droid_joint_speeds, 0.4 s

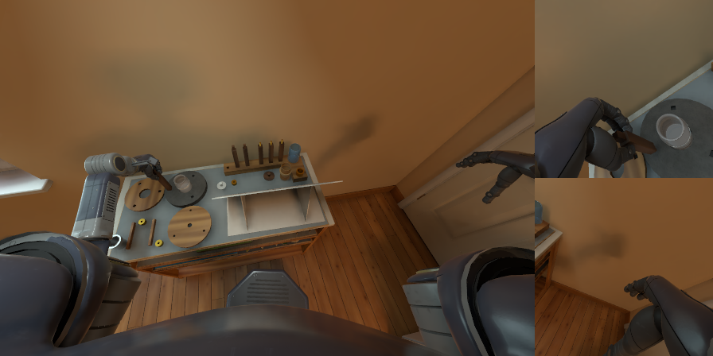R joints 86 57 -37 82 61 -95 -30, 392 -572 340, 0 0 -100, 100 0 0, 96, tips 15 -12 123, 21 106 124, 4 106 125, -13 107 122, -28 104 102. L joints 79 42 -66 81 38 -62 0, 504 470 159, -1 0 -100, -97 -22 1, 15, tips 15 -30 124, 24 -60 125, 6 -60 125, -10 -42 56, -22 -42 51. Torso joints 695. Base. Head 2 57. Camera 103 2 763, 55 2 -83, 3 -100 0

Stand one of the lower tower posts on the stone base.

[0.00, 0.00, 0.00, 0.00, 0.00, 0.00, 0.00, 0.00, 0.000, 0.000, 0.000, 0.000, 0.000, 0.000, 0.000, 0.000, 0.000, 0.000, 0.000, 0.000, 0.000, 0.000, 0.000, -0.01, -0.02, -0.01, -0.04, -0.02, 0.04, -0.01, 1.00, 0.000, 0.000, 0.000, 0.000, 0.000, 0.000, 0.000, 0.000, 0.000, 0.000, 0.000, 0.000, 0.000, 0.000, 0.000, 0.000, 0.000, 0.000, 0.000, 0.00, 0.00]
